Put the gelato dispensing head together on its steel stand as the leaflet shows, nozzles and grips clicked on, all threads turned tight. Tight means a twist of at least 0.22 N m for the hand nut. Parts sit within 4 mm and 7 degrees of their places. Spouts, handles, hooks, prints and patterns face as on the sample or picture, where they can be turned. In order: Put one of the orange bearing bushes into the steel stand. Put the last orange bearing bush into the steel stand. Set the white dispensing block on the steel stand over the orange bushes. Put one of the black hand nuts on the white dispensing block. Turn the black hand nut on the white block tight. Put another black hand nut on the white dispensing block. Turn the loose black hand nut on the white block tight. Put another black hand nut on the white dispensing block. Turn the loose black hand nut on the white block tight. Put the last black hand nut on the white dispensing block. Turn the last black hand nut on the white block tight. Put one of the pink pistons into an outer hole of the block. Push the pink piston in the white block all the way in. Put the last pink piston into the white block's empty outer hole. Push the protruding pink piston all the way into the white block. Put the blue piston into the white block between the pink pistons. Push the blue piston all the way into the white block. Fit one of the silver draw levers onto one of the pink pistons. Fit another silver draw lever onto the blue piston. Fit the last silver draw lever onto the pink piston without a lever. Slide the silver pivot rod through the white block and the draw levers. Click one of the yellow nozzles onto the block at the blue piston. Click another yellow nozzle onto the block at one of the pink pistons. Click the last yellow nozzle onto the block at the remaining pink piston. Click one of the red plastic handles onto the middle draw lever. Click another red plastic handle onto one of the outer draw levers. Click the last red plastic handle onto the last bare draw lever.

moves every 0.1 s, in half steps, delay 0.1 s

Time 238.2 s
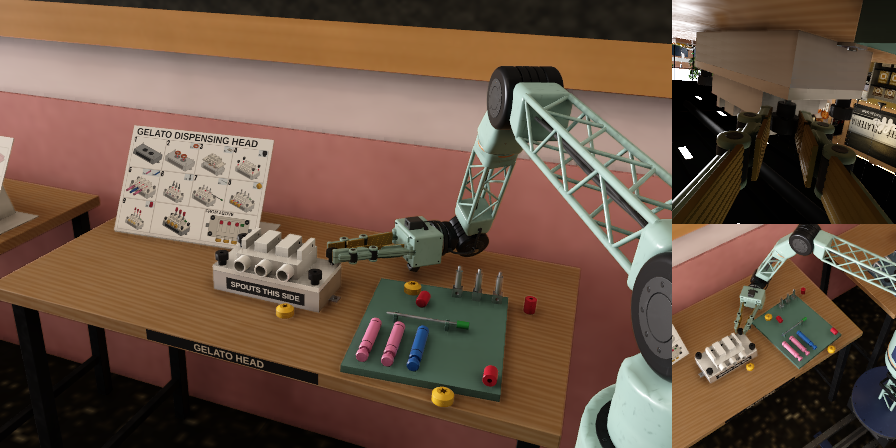C523 R505665599405501469531501405028e591564563

R500506500
R500500500
hold
hold
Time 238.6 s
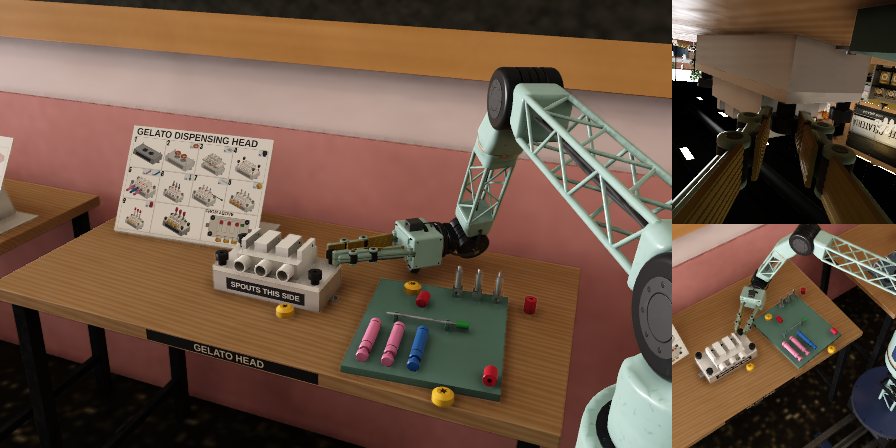C523 R505666599405501469531501405028e591564563

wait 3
R502500500500500500510
hold
hold
R500500500
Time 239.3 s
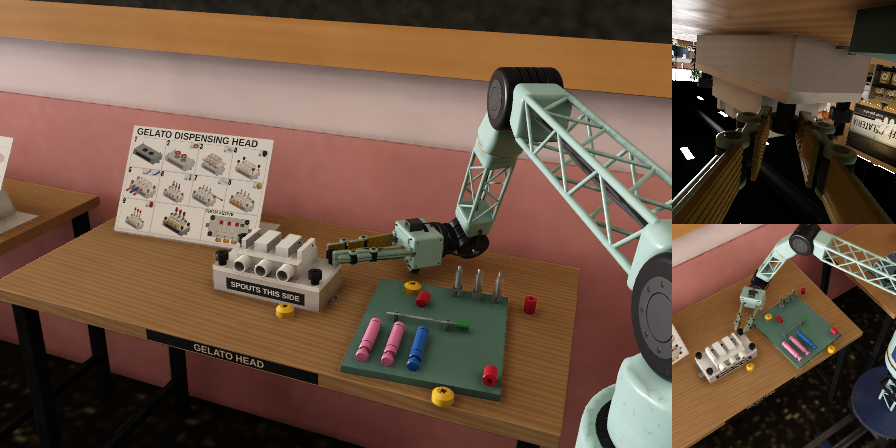C523 R506666599405501469531501405039e591564563

R502498500
R508490503
R514478505502498500500
R512462505514496499500
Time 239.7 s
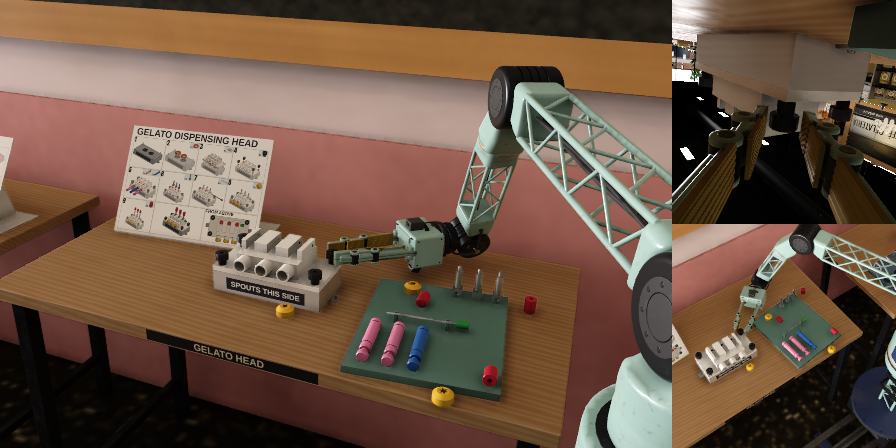C523 R506665599405501469531501405038e592564563

R506454502530492498500
R500458498548486498500
R496472500562480497500
R496478500568476497500
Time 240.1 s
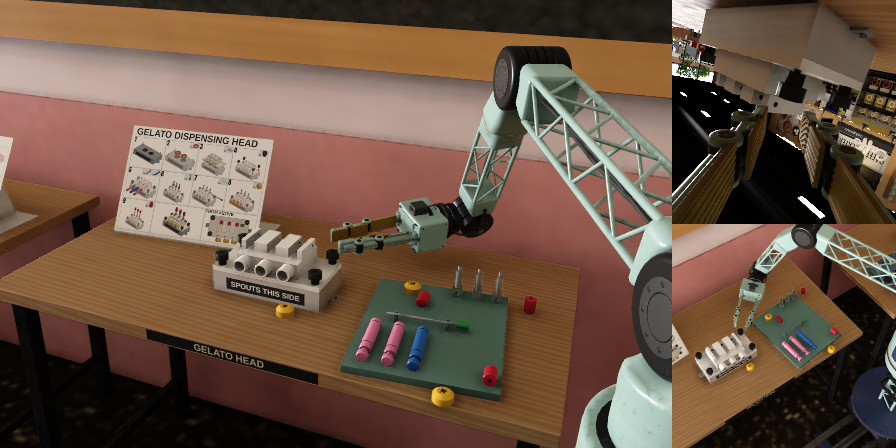C523 R508656599407511464537526411038e591549560

R496478498570474499500
R496480498568472499500
R494480498566470499500
R494482500564468501500
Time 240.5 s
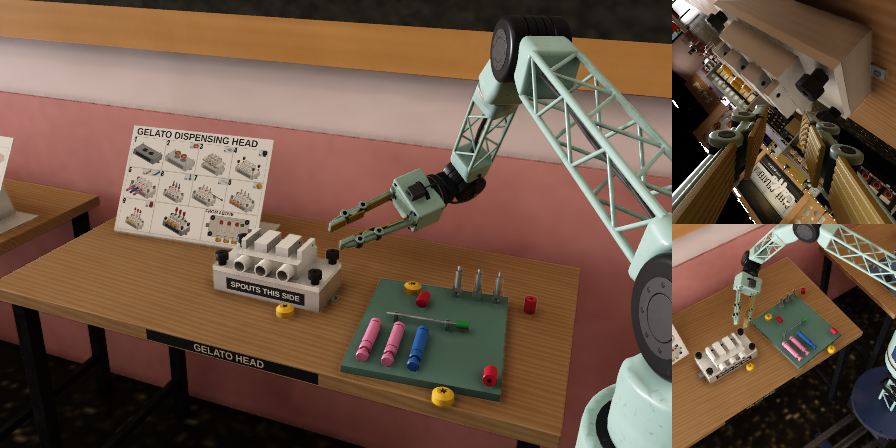C523 R507651599415531458551565444038e587535556

R496484500564464501500
R496486498562462501500
R496484498560460500500
R496486500558458502500
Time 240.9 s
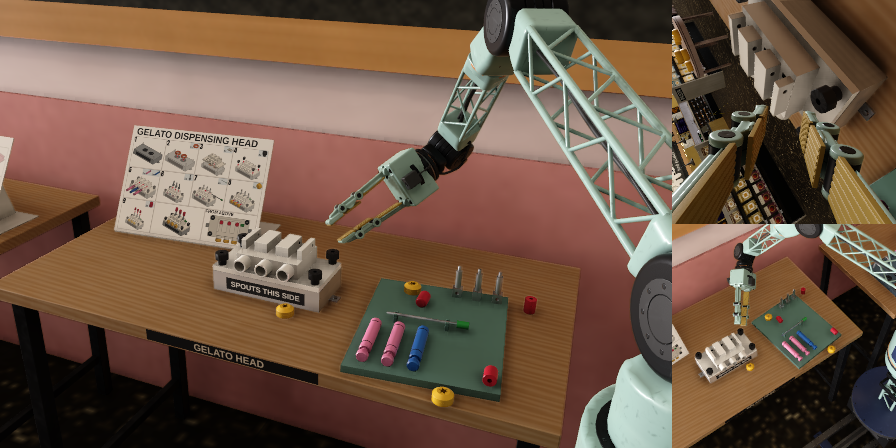C523 R506648599426550456558581495038e581523550

R496488500558454502500
R496490498556452502500
R496492498554452502500
R496494500552450502500
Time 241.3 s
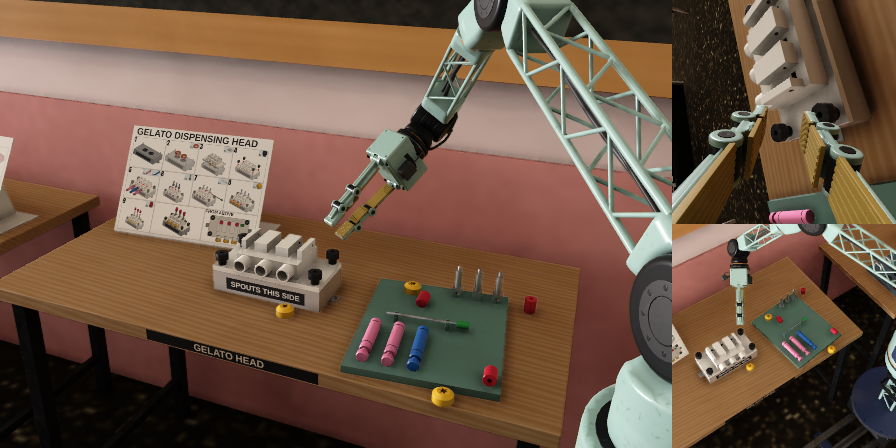C523 R505646599439567458547574548038e575513544

R496494500550446502500
R496494498546444501500
R496496498544444499500
R496498498544442499500
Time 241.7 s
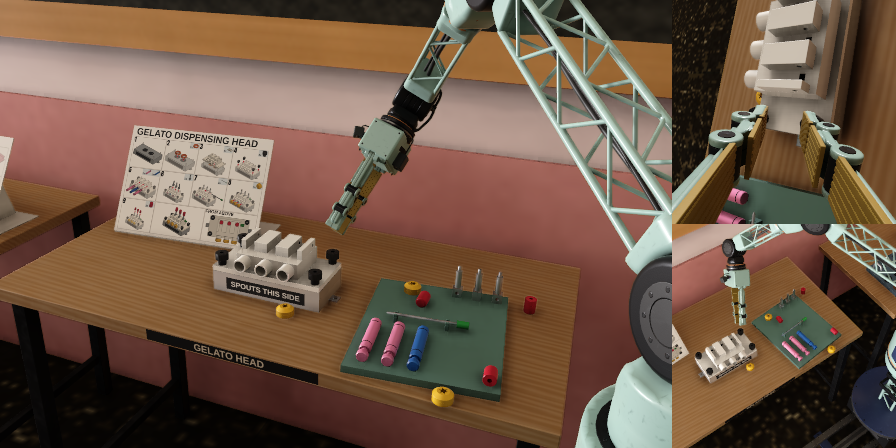C523 R505645599451578462522554581039e569507540

R496498500542440501500
R496498500540440501500
R496502498536438499500
R496502498534436497500
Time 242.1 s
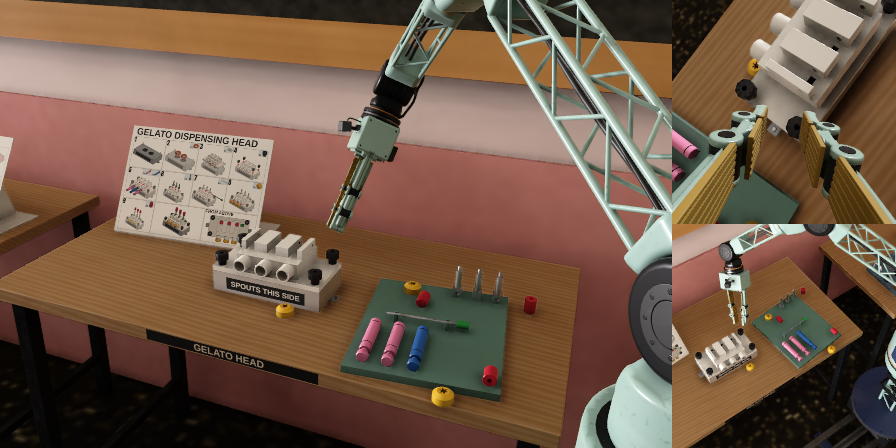C523 R504644598465588469481525595038e563500534

R496504500532436496500
R496504500530434496500
R496506500530434496500
R496508498528434496500
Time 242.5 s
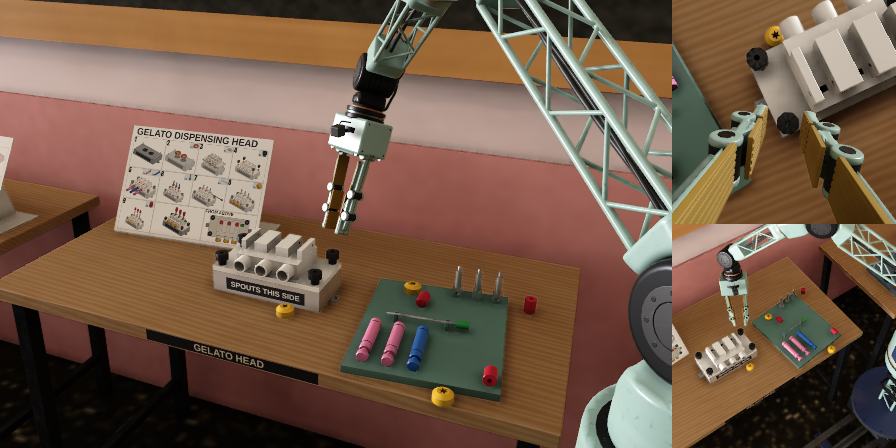C523 R503645598480596479432502574038e554494526

R496508498524432496500
R496510500523432494500
R496510500521432494500
R496508498521430492500
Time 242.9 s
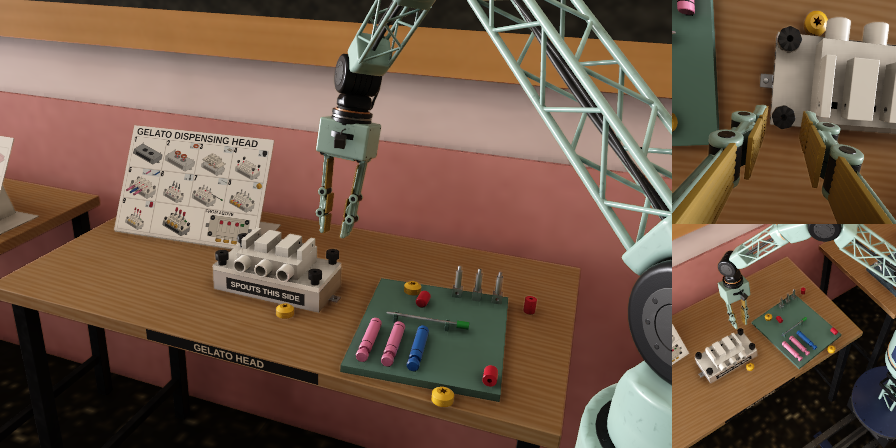C523 R502647598490599489405494530038e549491522

R496516498519432491500
R496528498515440493500
R498536500511454493500
R498536502506476496500
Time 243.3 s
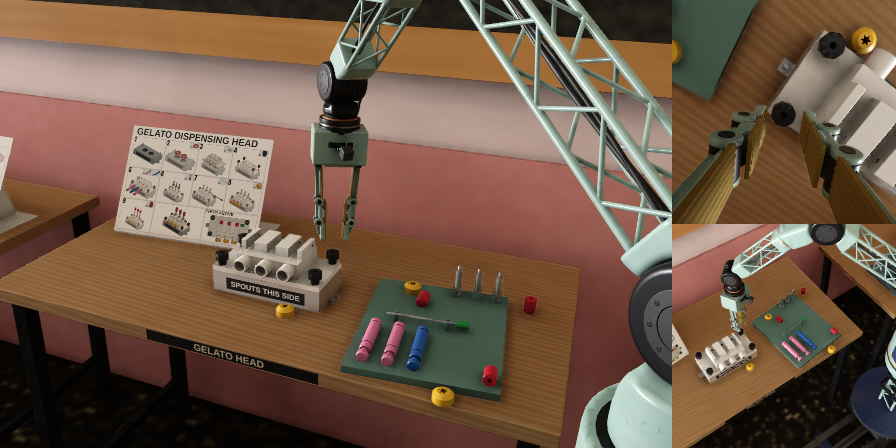C523 R502652598498600498402498482038e544491519

R498526500502492498500
R502514500
hold
hold
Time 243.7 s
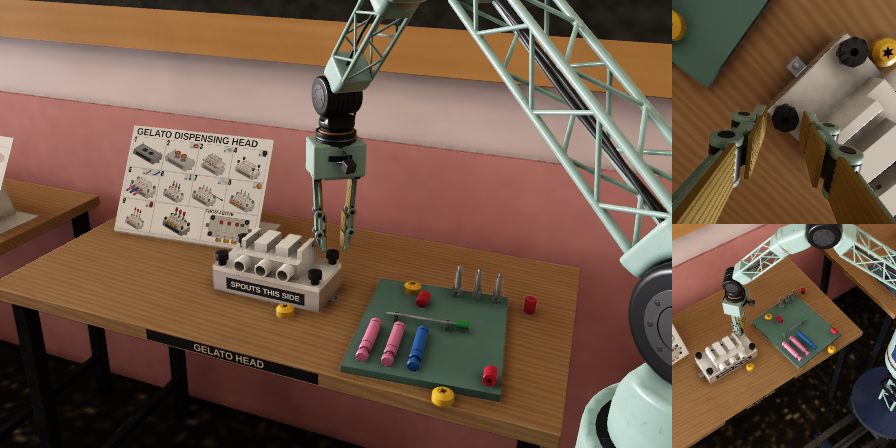C523 R501657598500600500403500474038e542493520

hold
R500500500500498500497
R500500500500496500500
R500504500
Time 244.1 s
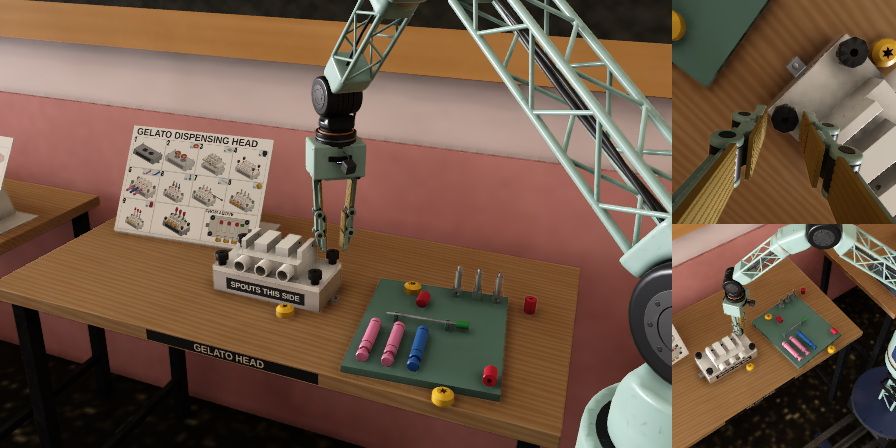C523 R501656598500600500404500473035e542493520

R500506500500504500500
R502504500500534500500
R502502500500566500500
R502500500500580500500
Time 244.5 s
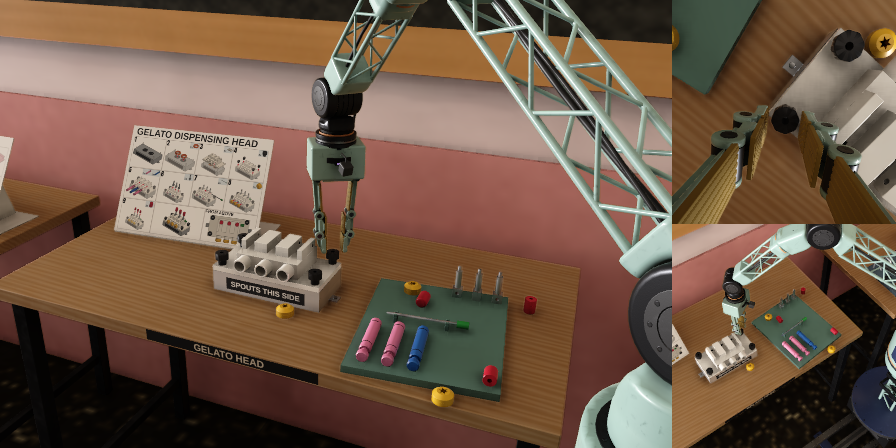C523 R502657598500600500400500498035e542493520

R500500500500582500500
R500500500500580500500
R498500500500580500500
R498504500500566500500
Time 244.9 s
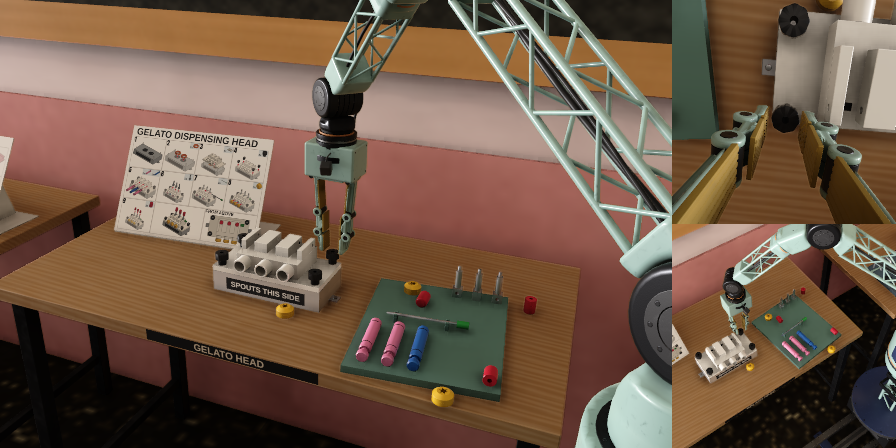C523 R502657598500600500417500556035e542493520

R498514500500534500500
R498518500
R500510500500502500500
R500500498500504500488
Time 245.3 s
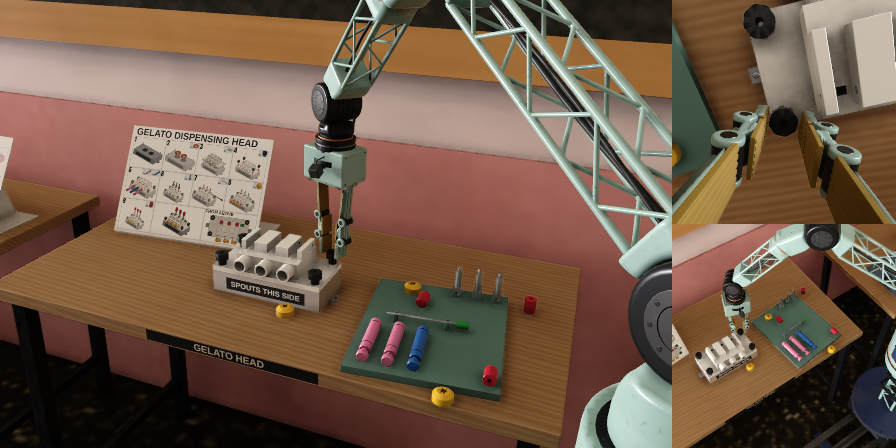C523 R501660598500600500427500568035e542495521

hold
R500500500500516500500
R500500500500542500500
R500500500500564500500
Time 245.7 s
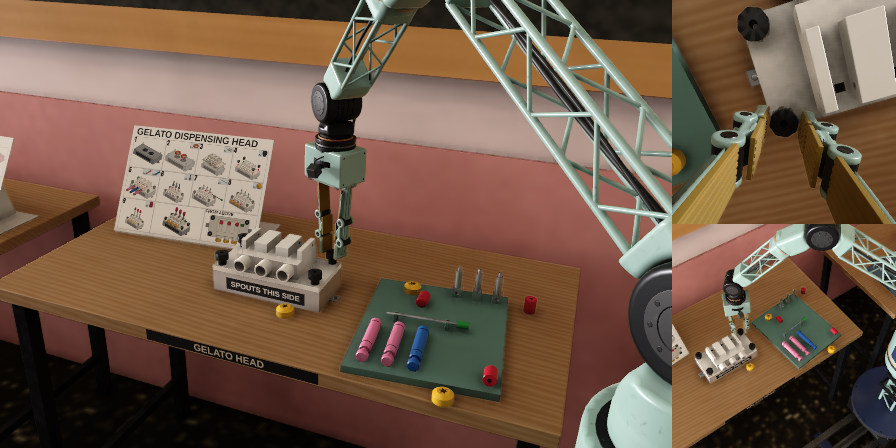C523 R501660598500600500439500579035e542495521

R500500500500576498500
R500500500500580498500
R500500500500582500500
R500500502502582500500
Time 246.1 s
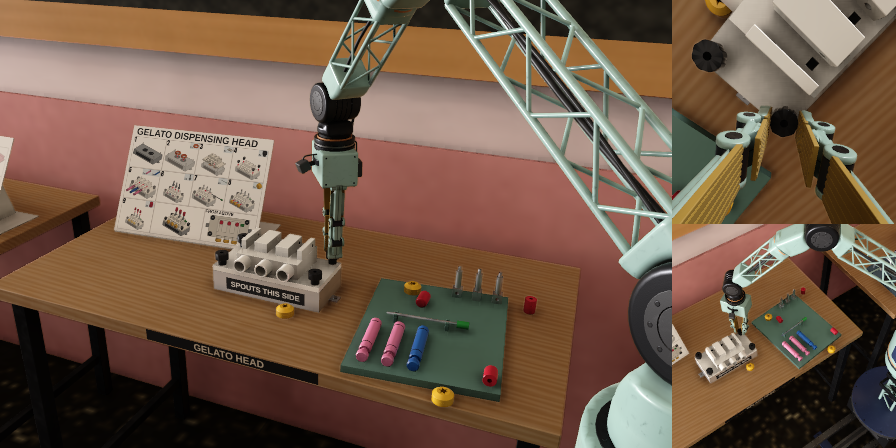C523 R501660598500600500494500600029e541495521

R500500502502582500500
R500500502502582500492
R500500502502580500500
R500500502502576500500
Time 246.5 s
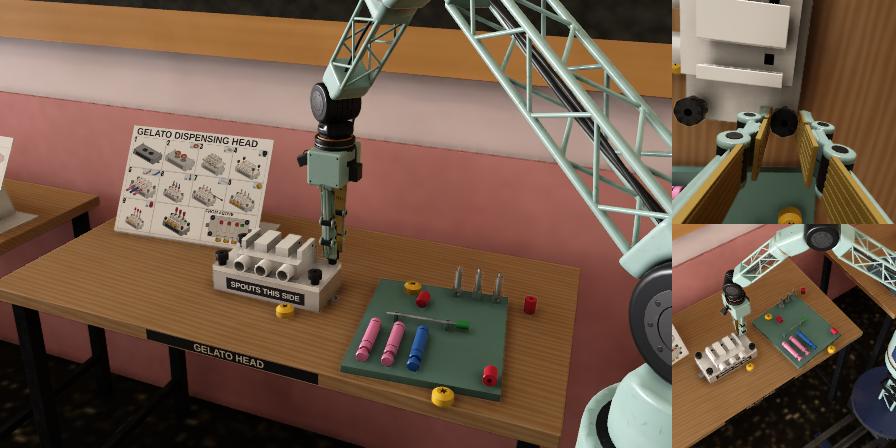C523 R501660597501600500553500585028e541495521

R500500502502562500500
R500500502502534500500
hold
hold
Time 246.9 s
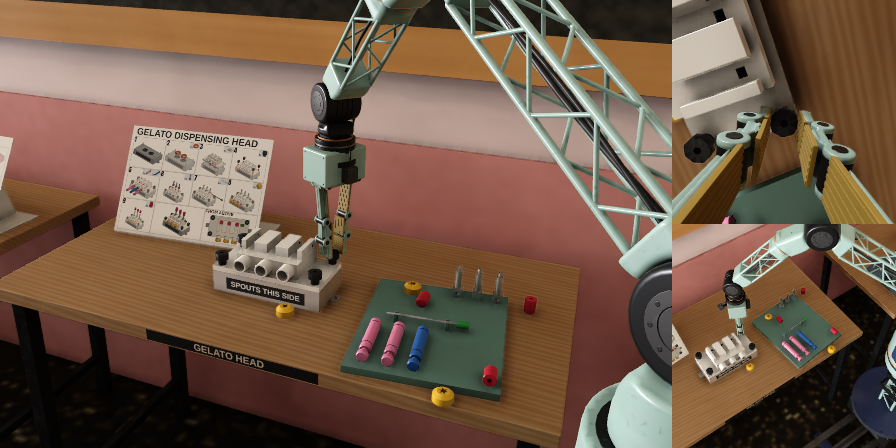C523 R501660597500600500575500566028e541495521

R500500502502498500510
R500500502502490500508
R500500502502466500500
R500500500500442500500
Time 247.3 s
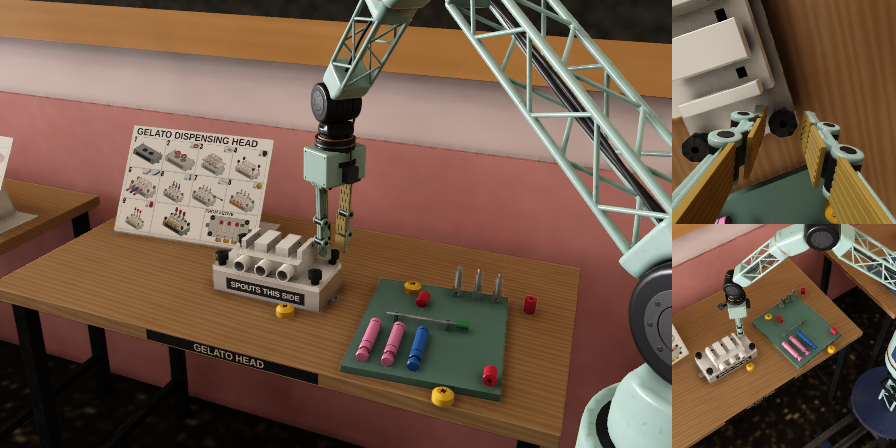C523 R501660598500600500568500574036e541495521

R500500500500426500500
R500500500500420500500
R500500500500420500500
R500500500500422500500
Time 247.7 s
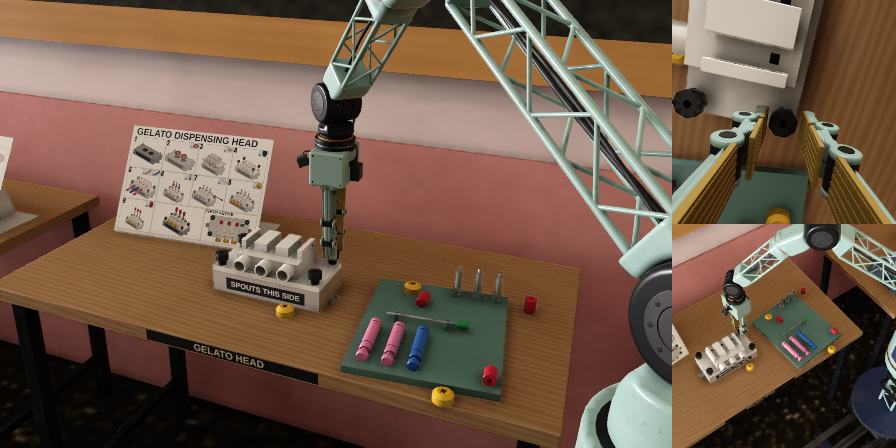C523 R501660598500600500516500599037e541495521

R500500500500420500500
R500500500500420500500
R500500500500420500500
R500500500500424500500
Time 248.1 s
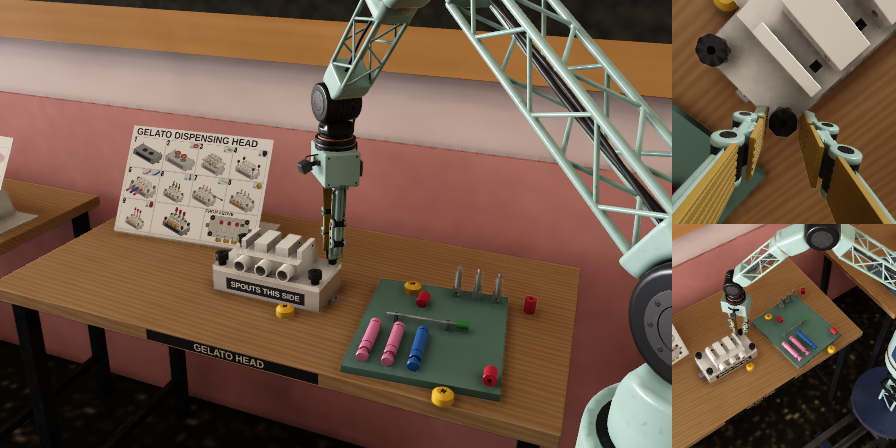C523 R501660598500600500457500590036e542495521

R500500500500428500500
R500500500500448500486
hold
R500500500502514500500
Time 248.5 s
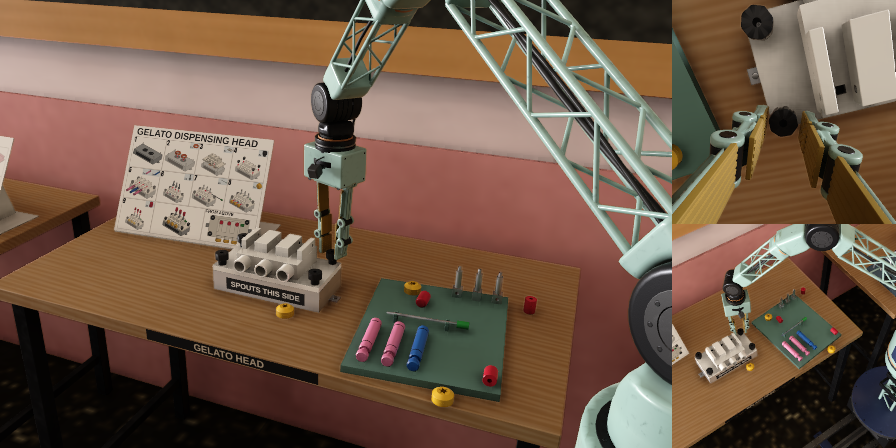C523 R501660598500600500427500568034e541495521

R500500500502546500500
R500500500500568500500
R500500500500580500500
R500500500500584500492
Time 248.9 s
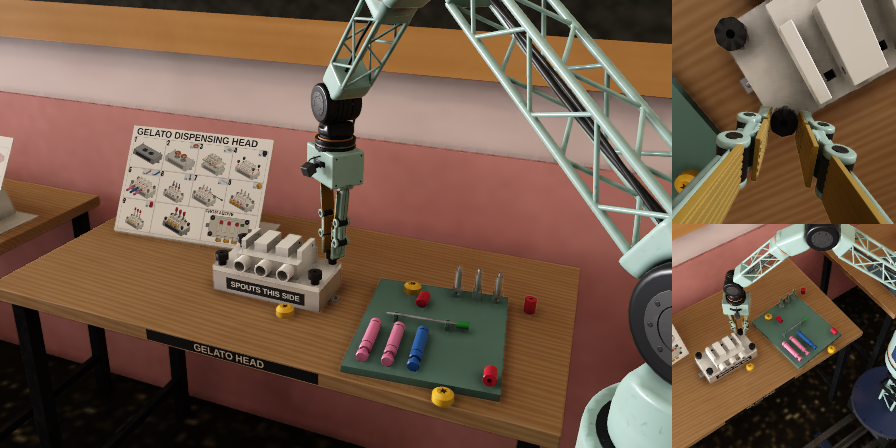C523 R501660598500600501464499593028e541494521

R498500502500582500500
R500500502500582500500
R498500502500582502500
R500500502500582502500
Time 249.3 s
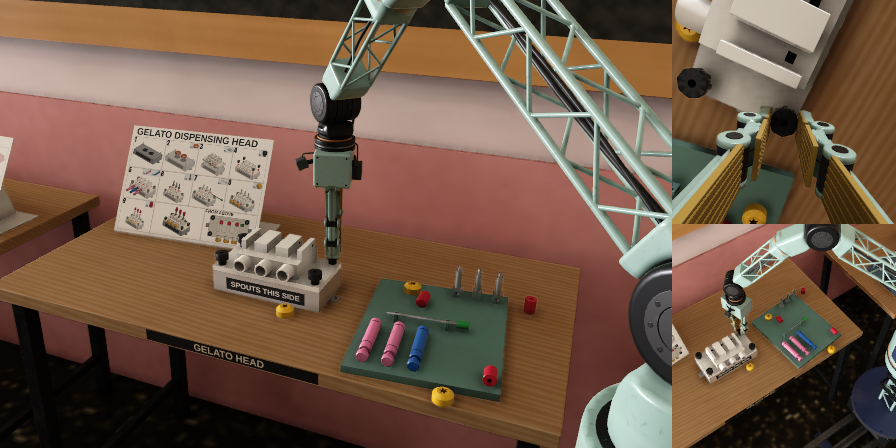C523 R502660597501600500518500598028e541495521

R498500502500580500500
R500500502502576500500
R500500502502560502500
R500500504500530502500
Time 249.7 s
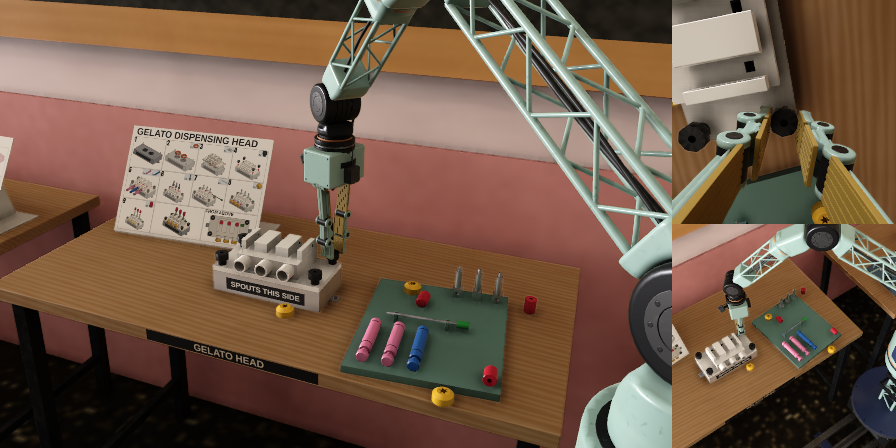C523 R501660597500600500572500569028e541495521

R500500504500508500500
hold
hold
R500500500500500500500
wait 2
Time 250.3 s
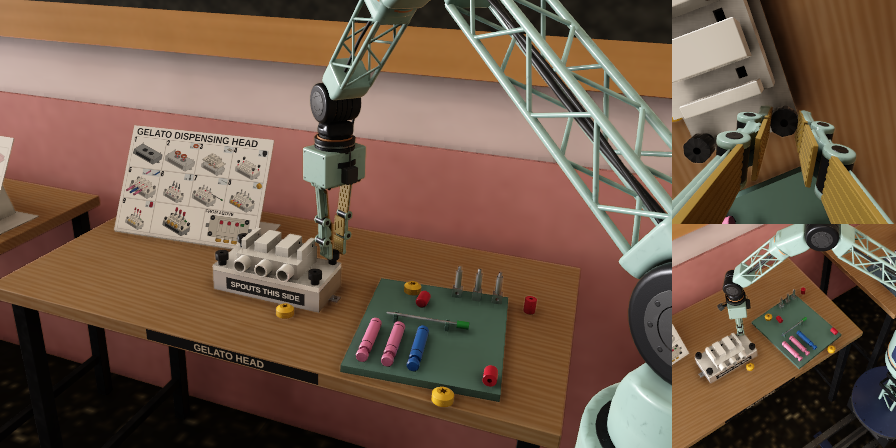C523 R501660597501600500575500566028e541495521

hold
R500500502502496500510
R500500504502490502508
R500500504502466502500
R502500500500442500500
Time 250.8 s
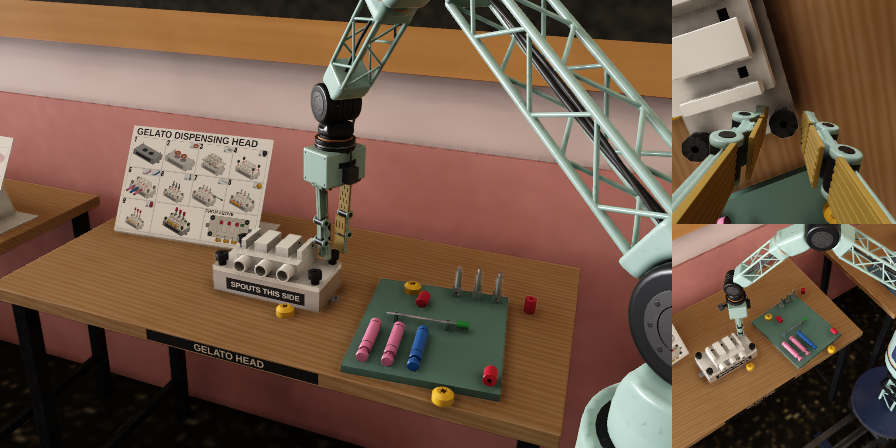C523 R501660598500600501567500574038e542494521

R500500498500428500500
R500500500500422500500
R500500500500420500500
R498500500500420500500
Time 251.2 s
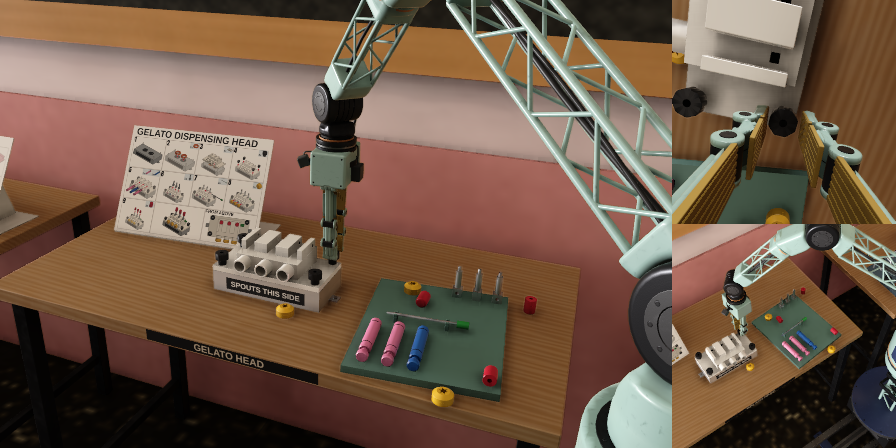C523 R501660598499600500516500599036e542494521

R500500500502420500500
R500500500502420500500
R500500500500420500500
R500500502500424498500
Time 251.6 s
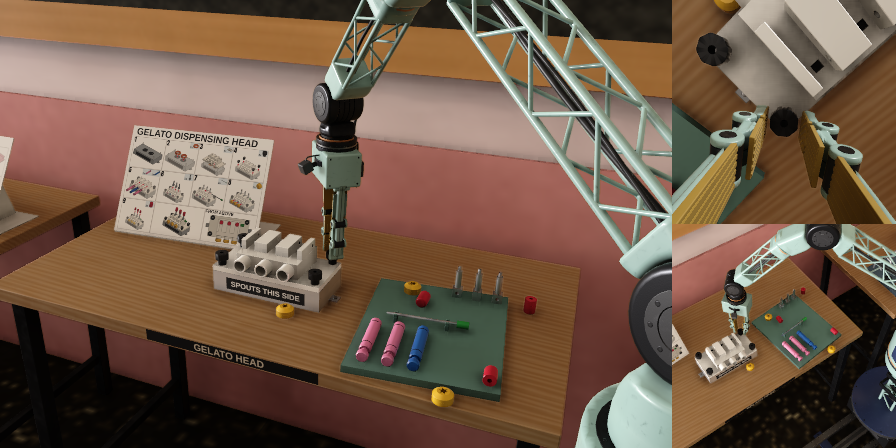C523 R501660598499600501456499590037e542494521

R500500500500428498500
R500498498500448500487
hold
R500500500500514500500
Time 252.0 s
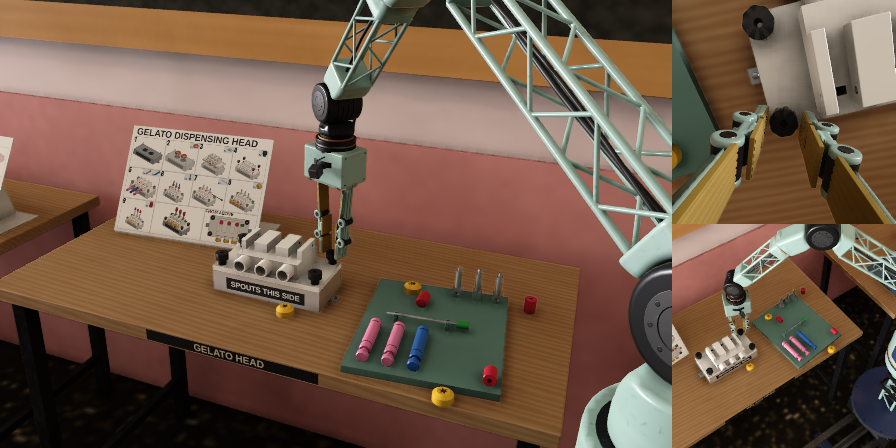C523 R501660598499600501426499568036e542494521

R500500500500546500500
R500500500500568500500
R500500500500580502500
R500500502500582502492
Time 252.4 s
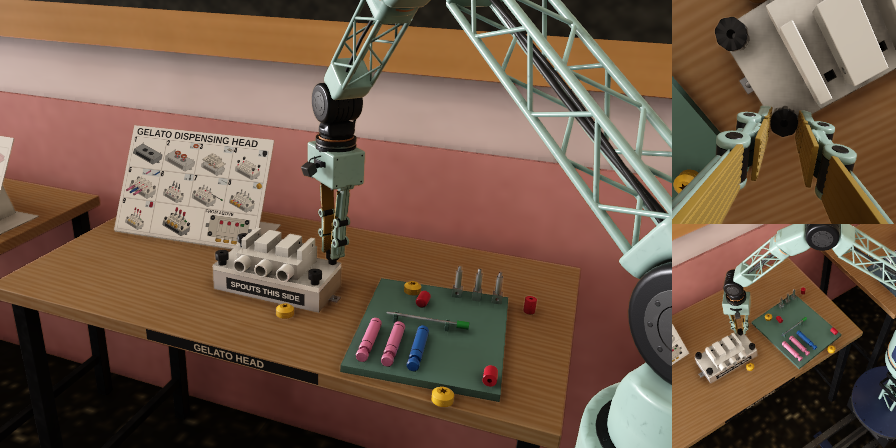C523 R501660598499600501464499593029e542494521

R500500502500582500500
R500500502500582500500
R500500502500582502500
R500500502500582502500
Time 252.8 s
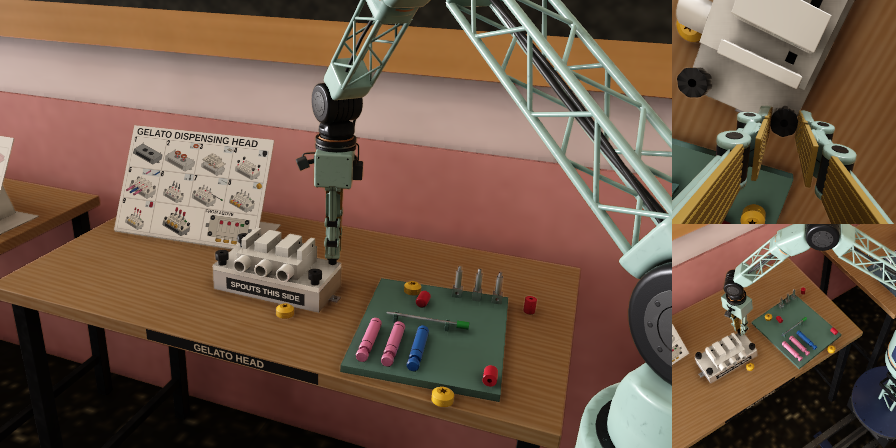C523 R501660597500600501525499597028e542494521

R500500502500580502500
R500500502500576502500
R500500502500560502500
R500500504500532502500
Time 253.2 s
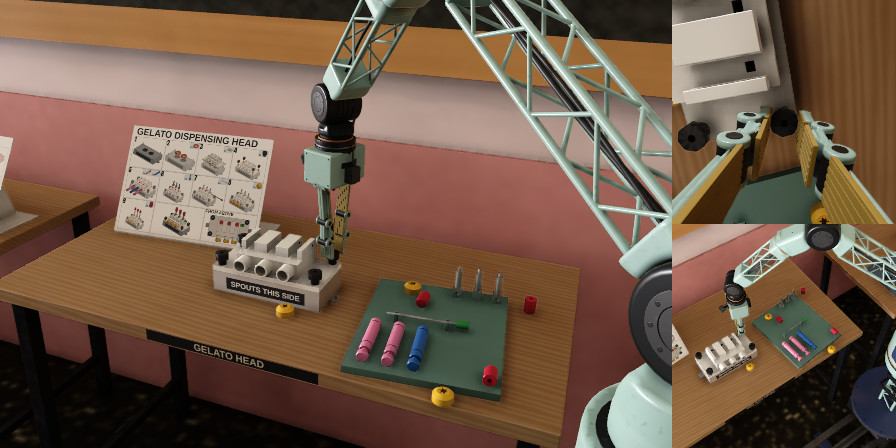C523 R501660597500600501572499570028e541494521

hold
hold
R500500500500500500500
hold
hold
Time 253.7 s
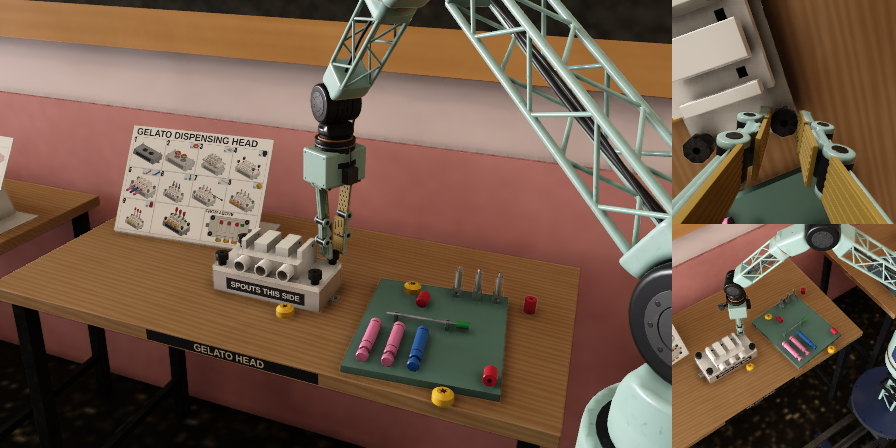C523 R501660597500600501575499566028e541494521

hold
R500500502500498500510
R500500502500496502508
R500500502498490502500
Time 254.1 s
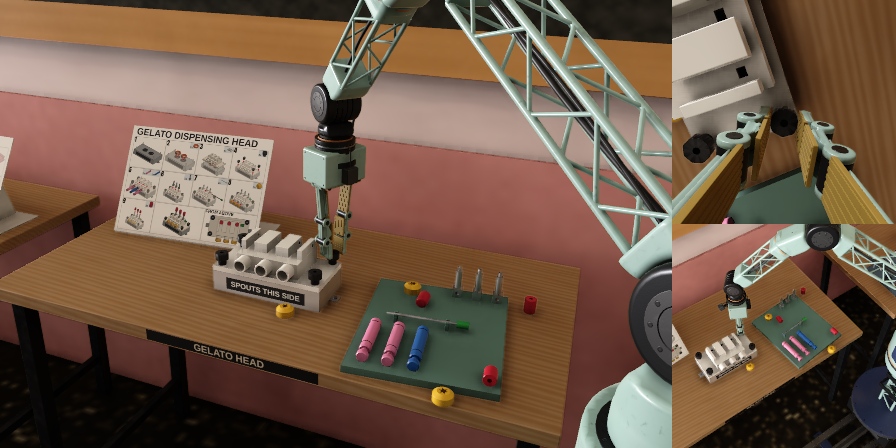C523 R501660597500600501575499567028e541494521

R500500502498466502500
R500500502500442500500
R500500500502428500500
R500500500500422500500
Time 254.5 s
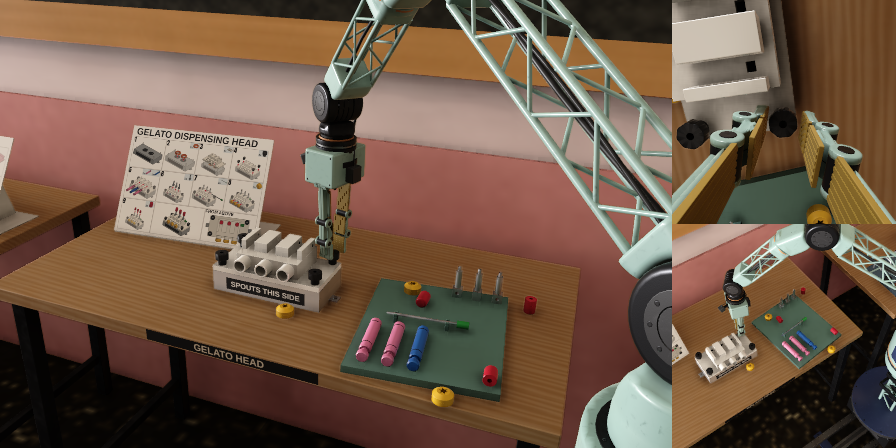C523 R501660598499600500550500586037e542494521

R500500500500420500500
R500500500500420500500
R500500498502420500500
R500500500502420500500
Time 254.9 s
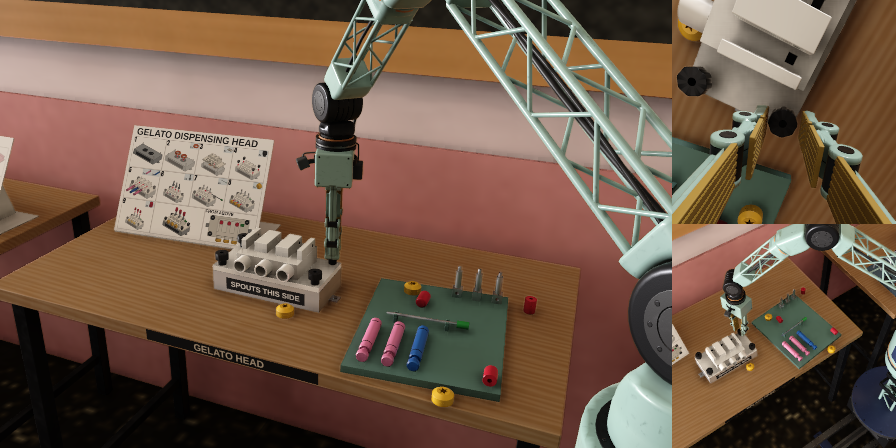C523 R501660598499600500492500600036e542494521

R500500500500420500500
R500500500500424500500
R500502500500428500500
R500500500500448500487
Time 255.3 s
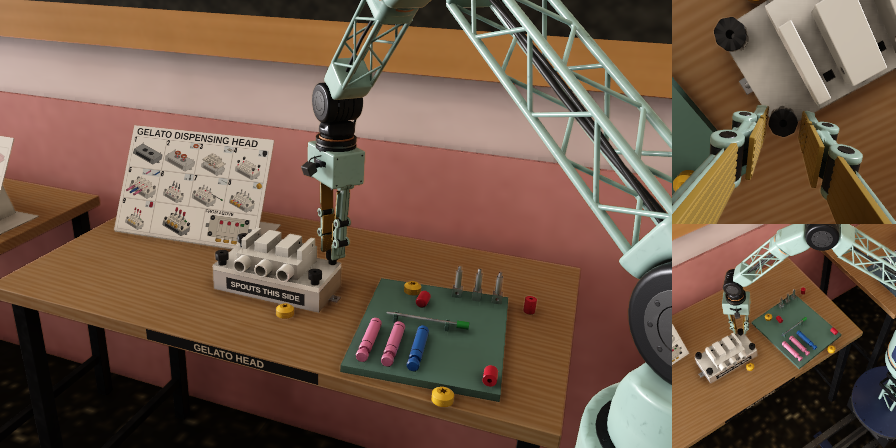C523 R501660598499600500438499578037e542495521

hold
R500500500500516500500
R500500498500548500500
R500500500500568500500
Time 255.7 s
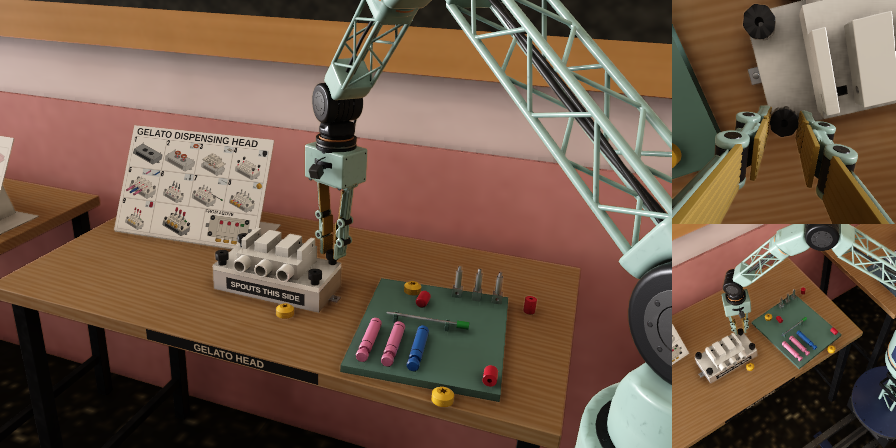C523 R501660598499600500433500574029e542495521

R500500500500578500500
R500500500500582500492
R498500500500582500500
R498500502500582500500
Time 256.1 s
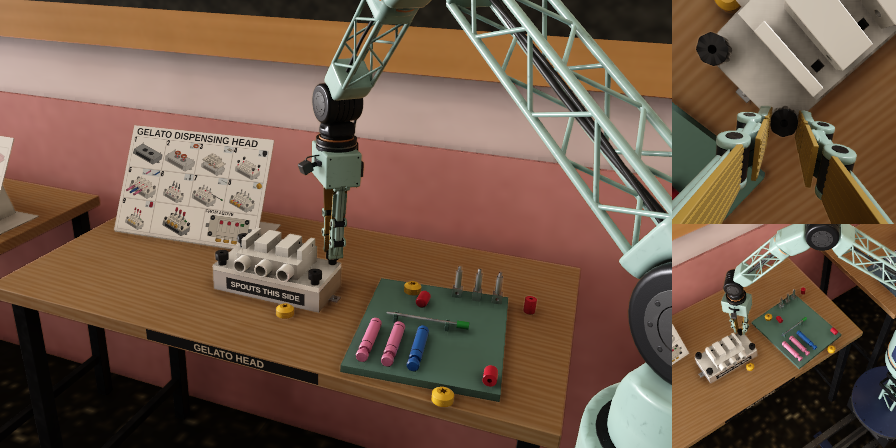C523 R502660598500600500486500599028e542494521

R498500502500582502500
R498500502498582502500
R498500502498580500500
R498500502498574502500
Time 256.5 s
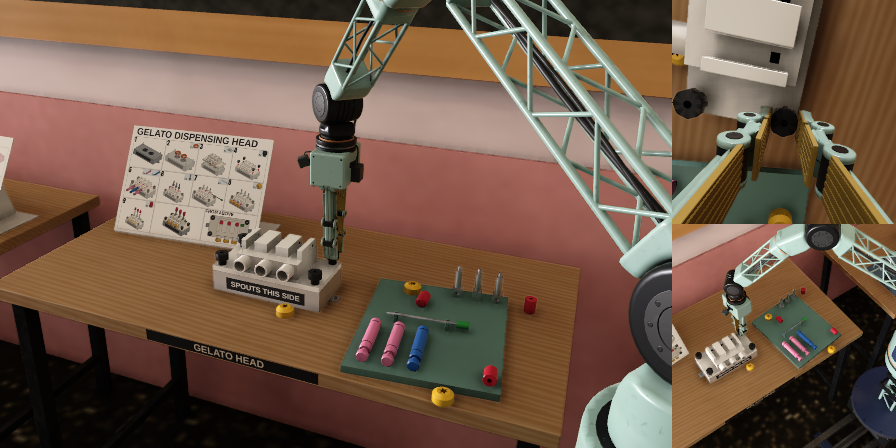C523 R502660597500600500539500592028e542494521

R500500502500560502500
R500500502500532502500
hold
hold
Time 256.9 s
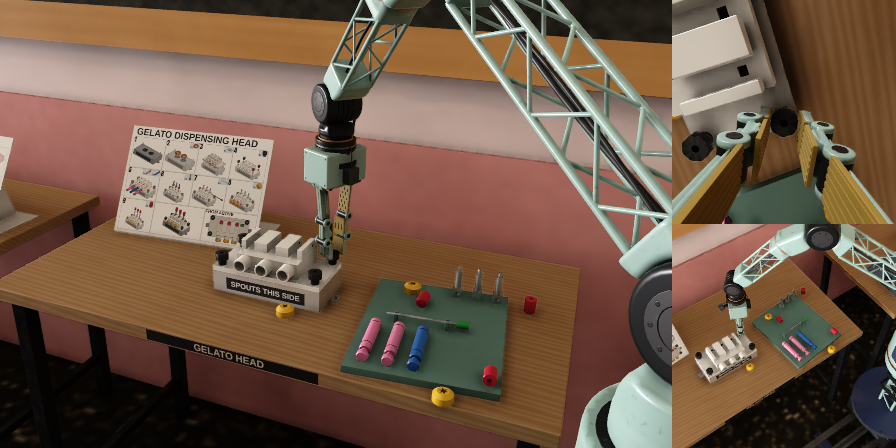C523 R501660597500600500574500567028e542495521

R500500504500498502510
R500500504500490502508
R500500504500466502500
R500500502500442502500
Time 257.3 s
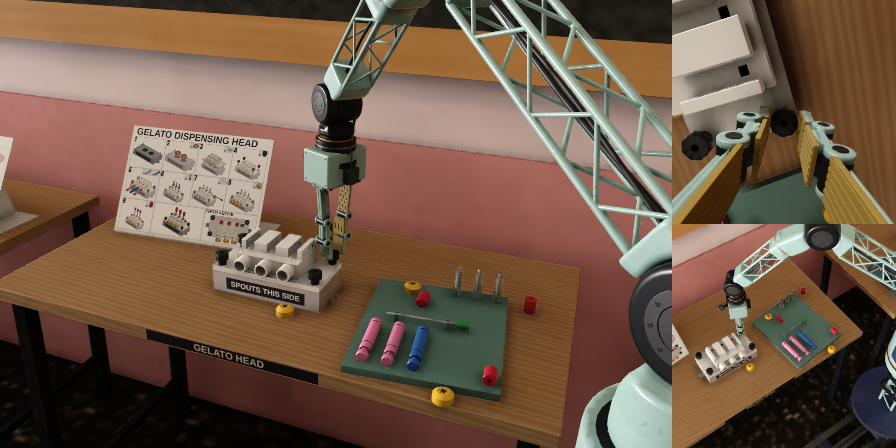C523 R501660598500600500566500575037e542495521

R500500500500426500500
R500500500500420500500
R500500500500418500500
R500500500500418500500
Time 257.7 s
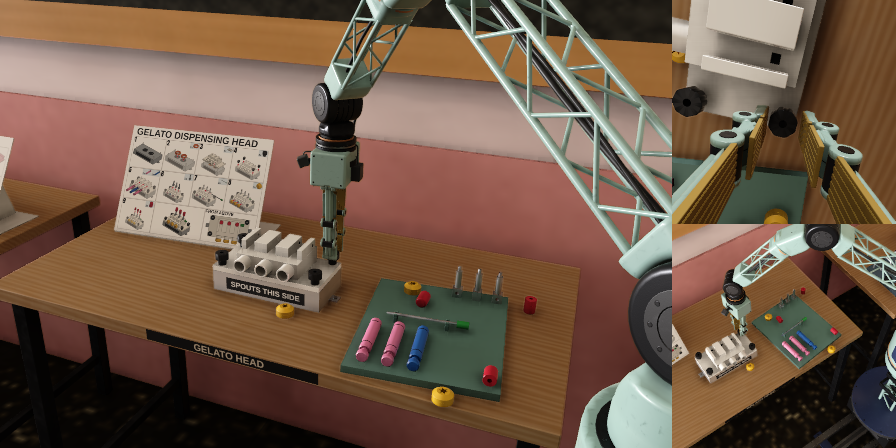C523 R501660598499600500514500599037e542495522

R500500498502418500500
R500500500502418500500
R500500500500418500500
R500500500500422500500
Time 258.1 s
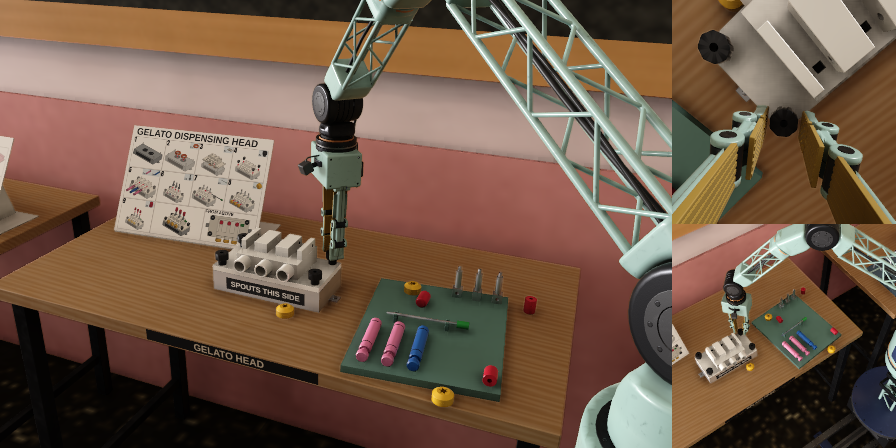C523 R501660598499600500453500588037e542495521

R500502500500430500486
R500500500500456500500
R500500500500490500500
R500500500500526500500
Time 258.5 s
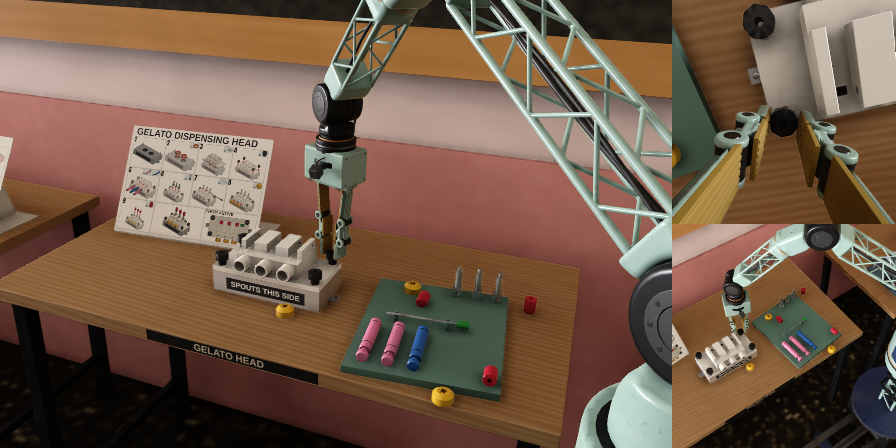C523 R501660598500600500427500569029e542495522

R500500500500554500500
R500500500500572500500
R500500500500580500492
R498500500500582500500
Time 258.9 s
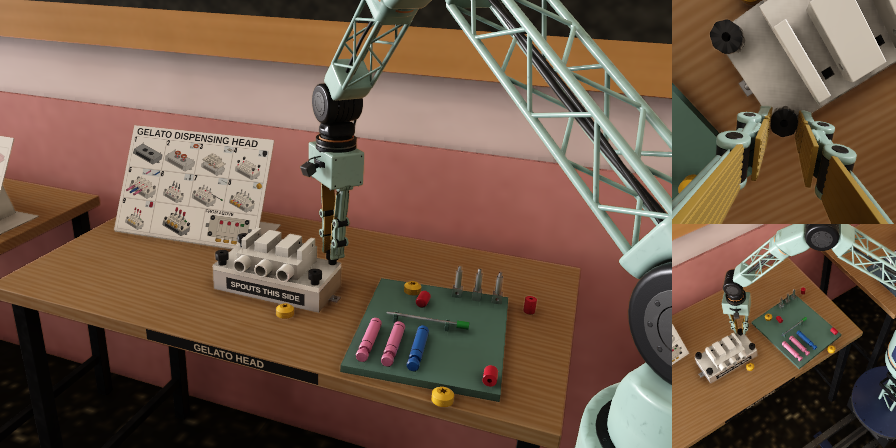C523 R502660598500600500469500595028e542495521

R498500500500582500500
R498500502500582500500
R500500502500582500504
R500500502500582500500
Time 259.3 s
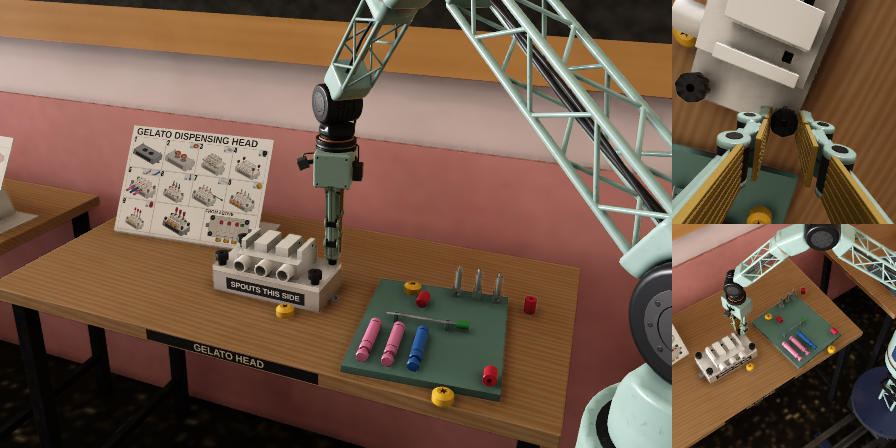C523 R502660597500600500530500595028e542495521

R498500502498580500500
R498500502498574500500
R498500502500552502500
R500500502500522502500
